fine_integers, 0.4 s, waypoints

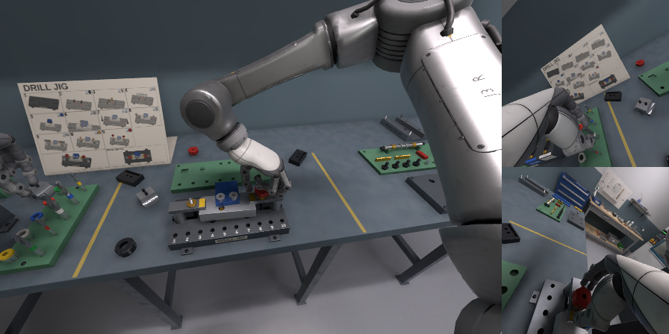R 449 -90 115, -1 1 -100, -37 -93 0, 47, tips 13 19 134, 26 82 135, 6 82 135, -11 44 71. L 462 381 192, 0 0 -100, -97 -23 0, 6, tips 16 -34 134, 17 -67 135, 7 -47 80, -11 -43 71. Base. Head -9 41. Camera 138 -11 465, 74 -12 -66, -16 -99 0
44863,-8985,11491,-30812,5970,183,4727,1329,1856,13439,2575,8207,13534,633,8201,13485,-1097,4350,7138,46189,38067,19207,-24608,19510,-38,644,1584,-3423,13440,1654,-6718,13521,716,-4656,7994,-1083,-4329,7128,0,0,0,-1571,7156

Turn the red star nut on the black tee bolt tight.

45060,-9016,11491,-30240,-8649,18,4658,1327,1859,13439,2577,8146,13537,634,8206,13481,-1098,4349,7147,46194,38038,19193,-24608,19508,-43,565,1582,-3422,13360,1639,-6697,13514,710,-4661,8010,-1082,-4328,7137,64,1,1,-1541,7151
